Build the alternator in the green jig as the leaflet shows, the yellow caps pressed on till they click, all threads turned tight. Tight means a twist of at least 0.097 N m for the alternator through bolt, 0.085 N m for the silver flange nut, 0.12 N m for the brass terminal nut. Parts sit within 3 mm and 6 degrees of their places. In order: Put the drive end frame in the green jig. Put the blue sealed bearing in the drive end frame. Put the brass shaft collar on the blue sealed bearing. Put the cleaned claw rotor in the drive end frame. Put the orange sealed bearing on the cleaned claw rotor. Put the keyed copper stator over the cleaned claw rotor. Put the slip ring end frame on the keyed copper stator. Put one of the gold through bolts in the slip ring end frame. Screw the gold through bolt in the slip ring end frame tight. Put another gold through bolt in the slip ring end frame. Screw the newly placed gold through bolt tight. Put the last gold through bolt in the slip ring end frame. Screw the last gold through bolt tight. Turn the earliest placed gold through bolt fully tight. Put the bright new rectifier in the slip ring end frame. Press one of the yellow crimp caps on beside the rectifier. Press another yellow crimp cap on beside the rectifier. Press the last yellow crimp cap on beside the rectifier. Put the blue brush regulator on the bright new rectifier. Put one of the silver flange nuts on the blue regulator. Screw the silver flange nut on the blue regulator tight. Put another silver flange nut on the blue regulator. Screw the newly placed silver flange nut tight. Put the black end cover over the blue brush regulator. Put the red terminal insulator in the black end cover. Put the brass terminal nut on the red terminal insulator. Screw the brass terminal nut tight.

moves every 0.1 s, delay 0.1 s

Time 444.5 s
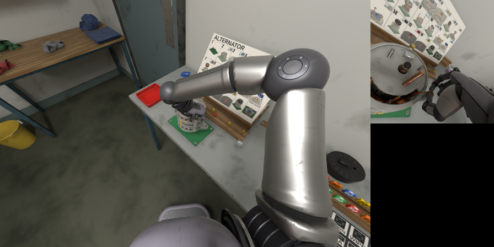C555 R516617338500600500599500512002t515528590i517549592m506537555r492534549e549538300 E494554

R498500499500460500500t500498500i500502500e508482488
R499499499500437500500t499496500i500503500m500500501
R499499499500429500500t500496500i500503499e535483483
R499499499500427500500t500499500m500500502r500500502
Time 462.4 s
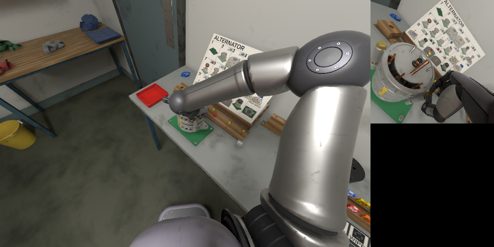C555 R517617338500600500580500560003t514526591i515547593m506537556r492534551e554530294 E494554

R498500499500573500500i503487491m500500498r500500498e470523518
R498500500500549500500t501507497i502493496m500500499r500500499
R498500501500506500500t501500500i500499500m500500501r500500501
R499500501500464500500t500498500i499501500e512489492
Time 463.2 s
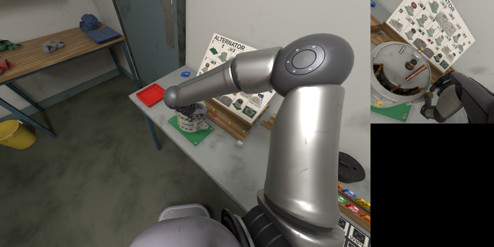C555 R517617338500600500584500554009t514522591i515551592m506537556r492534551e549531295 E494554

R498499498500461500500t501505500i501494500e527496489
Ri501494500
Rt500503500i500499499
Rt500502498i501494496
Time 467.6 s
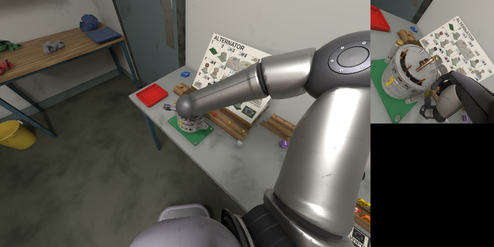C555 R516617338500600500553500585011t514522590i515555592m505536561r492534554e559529292 E494554

Rt500501500m500500501
R500499499500499500500
R500499499500495500500
R499499500501491500500t500503500i500495500
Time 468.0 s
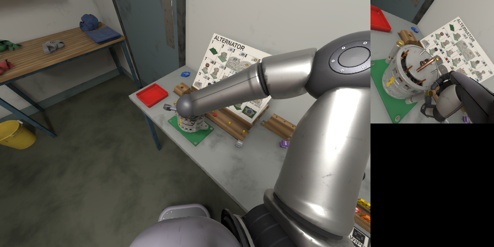C555 R516617338500600500552500585009t514524590i515555592m505536562r492534555e559529291 E494554

R499499500501492500500t500504500
Ri500494500
R499499499500498500500t500498500i501494500
R499500500i501494500
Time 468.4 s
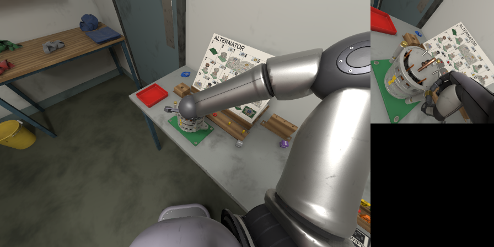C555 R516617338500600501545499589004t514526591i515550592m505536562r492534555e561529291 E494554

Rt500500499i500498498
Rt501507497i501494495m500500498r500500499
Rt501512495i502490493m500500497r500500497
R498499499500504500500t501513494i502489493
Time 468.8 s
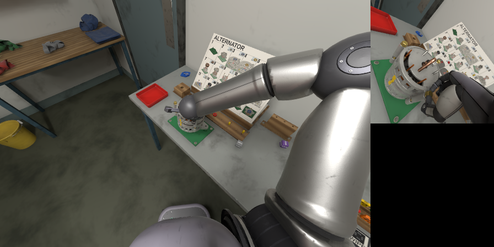C555 R516617338500600500545500589004t515526590i515548591m505536561r492534555e561529291 E494554

R499499499500524500500t501513494i502488493m500500497e483503507
R499499499500548500500i502487493m500500497r500500498
R498499499500567500500r500500498e457511519
R498500499500576500500t502513494m500500497r500500498
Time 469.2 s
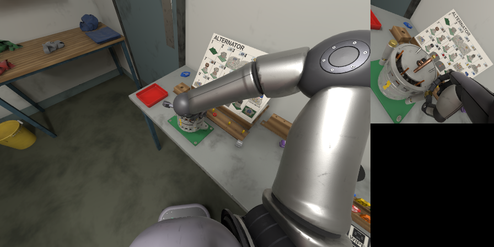C555 R516617338500600500569500572003t514526590i516547592m505536557r492534551e557529292 E494554

R498500499500578500500e463522521
R498500499500571500500t502510495i502490494r500500499
R498500500500532499500t501504498i501497498m500500501
R499500501500486499500t500499500i500501500r500500501e504497497
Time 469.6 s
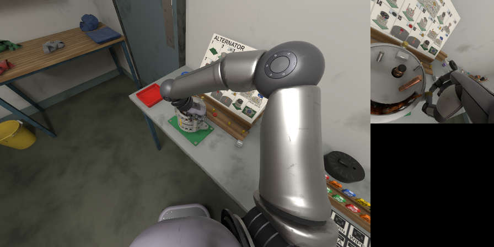C555 R516617338500600500600500499003t513526590i516547592m505536555r492534550e545535299 E494554

R499500501500450499500t500497500i499502500
R500499500500433500500t500496500i499503500e531483484
R500499499500428500500t500495500i499504500
R500499499500431500500t502504500i501496499m500500506r500500505e544488482
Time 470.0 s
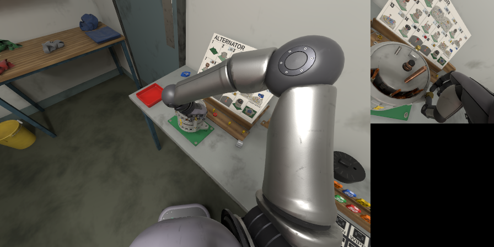C555 R517617338500600500589500545008t513523590i515550592m505536556r492534551e548532296 E494554

R499499498500450500500t502505500i501494499
R498499498500472500500t501504500
Rt500499499i500499499
Rt500503498i501495497m500500499r500500499
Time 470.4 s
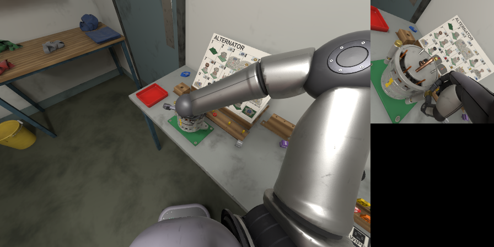C555 R516617338500600500553500584004t515525591i515548593m505536562r492534555e559529292 E494554

Rt501508496i502490494m500500497r500500497
R499499499500504500500t501512495i502487492
R499499499500523500500i502487492m500500497
R499499499500545500500t501512495i502486492m500500497r500500498e469506513
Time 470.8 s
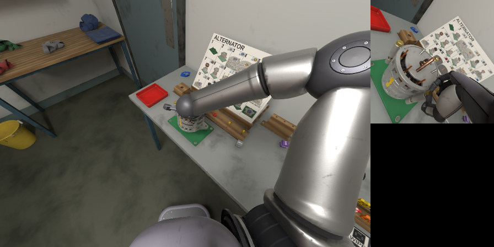C555 R516617338500600500554500584003t515526590i517547592m505536559r492534553e559529291 E494554

R498500500500563500500i501486491r500500498
R498500499500570500500m500500497r500500498e462517519
R498500499501572500500r500500498
R498500500500565500500t502510495i502489493e476522517
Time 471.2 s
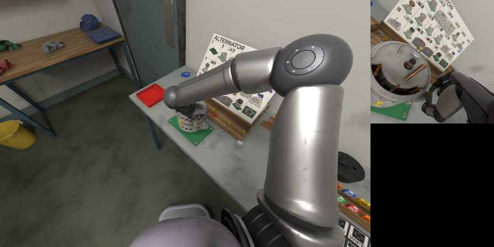C555 R517617338500600500594500534003t514526590i516547593m505536556r492534551e549531296 E494554

R498500500500528499500t500503499i500496498m500500501r500500501
R499500501500485500500t500499500i500501500e506497498
R500500501500449500500t500497500i500502500
R500500500500433500500t500496500i500503500e531482484
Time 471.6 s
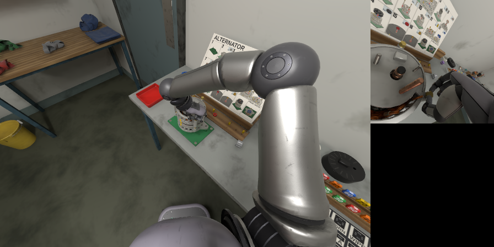C555 R516617338500600500600500508004t514526590i515548593m505536556r492534551e544535298 E494554

R500499499500428499500t500495500i500504499
R499499499500431499500t501500500i500496499m500500506r500500504e543489482
R499499498500450499500t501500500i500494499
R499500498500472500500
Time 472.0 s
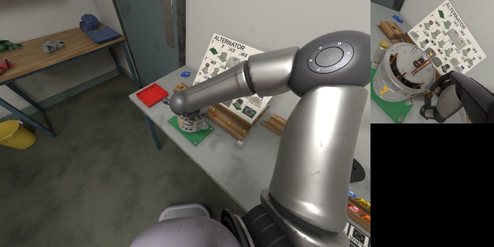C555 R517617338500600500566500575008t514522590i515549592m505536559r492534553e554529293 E494554

R498500499500489500500t500501500i500499499
Rt500506498i501495496m500500499r500500499
R498499499t501510496i502491494m500500497r500500497
Rt501513495i503488492
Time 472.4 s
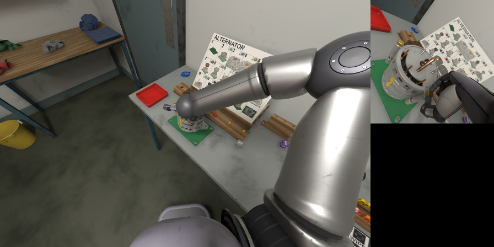C555 R516617338500600500552500585004t515525590i515547592m505536562r492534555e559529291 E494554

Rm500500497
R499499499500505500500t501511495i503486492m500500497r500500498
R499499499500523500500r500500498
R499499499500545500500m500500497r500500498e470506513
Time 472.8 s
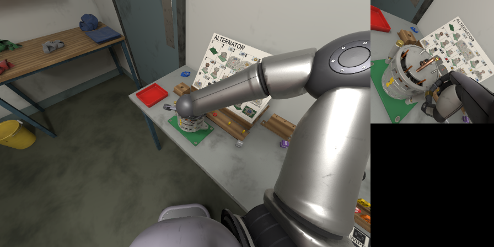C555 R516617338500600500554500584003t515526590i515547592m505536558r492534552e559529291 E494554

R499499499500562500500r500500498
R498500499501570500500e463517519
R498500499501573500500m500500498r500500498
R498500500501566500500t501509496i502489493
